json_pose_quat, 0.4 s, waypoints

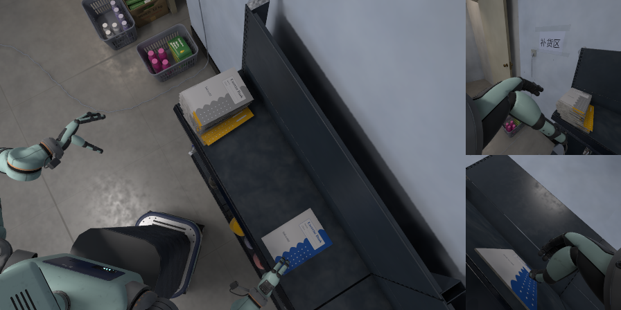R 203 -546 61, 66 -38 -65, 57 -32 76, 29, tips 13 18 104, 18 59 105, 4 59 105. L 435 73 283, 25 -75 -62, -97 -24 -10, 81, tips 13 10 103, 18 -89 104, 3 -89 105. Camera 295 -357 1182, 19 5 -98, 26 -97 0
{"right": {"position": [0.203, -0.546, 0.061], "rotation": [0.361, 0.785, 0.458, 0.209], "gripper": 0.029, "thumb": [0.013, 0.018, 0.104], "index": [0.018, 0.059, 0.105], "middle": [0.004, 0.059, 0.105]}, "left": {"position": [0.435, 0.073, 0.283], "rotation": [0.232, 0.694, -0.572, 0.370], "gripper": 0.081, "thumb": [0.013, 0.010, 0.103], "index": [0.018, -0.089, 0.104], "middle": [0.003, -0.089, 0.105]}}

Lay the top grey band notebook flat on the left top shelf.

{"right": {"position": [0.279, -0.498, 0.082], "rotation": [0.346, 0.792, 0.462, 0.199], "gripper": 0.027, "thumb": [0.013, 0.019, 0.104]}, "left": {"position": [0.438, 0.070, 0.282], "rotation": [0.233, 0.694, -0.572, 0.369]}}
